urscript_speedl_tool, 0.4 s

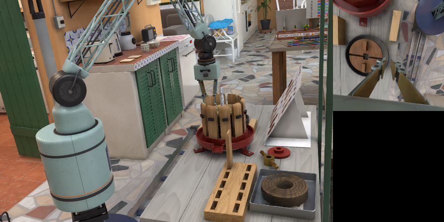R 155 609 1710, 0 100 -1, -93 0 36, 20. Base. Camera 690, -4 33 94, 99 13 0

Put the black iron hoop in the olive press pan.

speedl(in_tool([-0.009, 0.012, 0.071, 0.00, 0.00, 0.00]), a=5)
rq_move(226)
set_base([0.000, 0.000, 0.000])
